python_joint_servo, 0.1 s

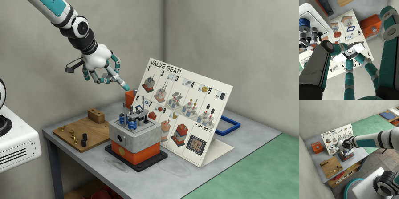R joints -12 -1 136 0 10 -2, 538 107 278, 56 12 -82, 79 21 57, 24, tips 0 -19 147, 89 -29 145, 12 17 146, -11 17 146, -95 -31 143. Torso joints 744. Base. Camera -161 -920 755, 59 69 -42, 75 -66 -1
arm.servo_j([-0.218, -0.016, 2.376, -0.003, 0.174, -0.029])
arm.gripper.move(0.024)
arm.move_thumb(0.000, -0.019, 0.147)
arm.move_index(0.089, -0.029, 0.145)
arm.move_middle(0.012, 0.017, 0.146)
arm.move_ring(-0.011, 0.017, 0.146)
arm.move_little(-0.095, -0.031, 0.143)
torso.move(0.744)
base.move(0.000, 0.000, 0.000)

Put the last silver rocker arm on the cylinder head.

arm.servo_j([-0.172, -0.005, 2.365, -0.027, 0.185, 0.316])
arm.gripper.move(0.010)
arm.move_thumb(0.000, -0.006, 0.140)
arm.move_middle(0.010, 0.006, 0.141)
arm.move_ring(-0.009, 0.008, 0.141)
arm.move_little(-0.099, -0.033, 0.140)
